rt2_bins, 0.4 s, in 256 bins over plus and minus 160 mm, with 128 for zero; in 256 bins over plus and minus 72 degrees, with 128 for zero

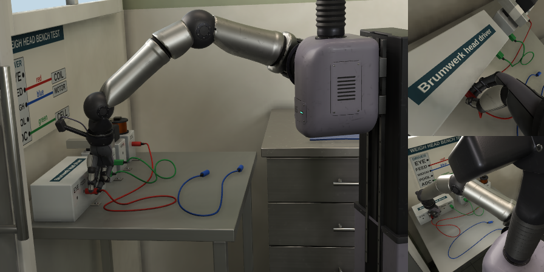R 604 -102 936, 27 40 -88, -29 -83 -47, 8, tips 13 30 104, 19 51 105, 6 51 105, -8 36 47. Base. Camera 571 1466 1418, -15 -96 -23, -99 16 -5

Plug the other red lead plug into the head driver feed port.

0 129 128 128 128 128 128 255 130 140 116 127 121 124 127 121 123 128 128 128 128 128 128
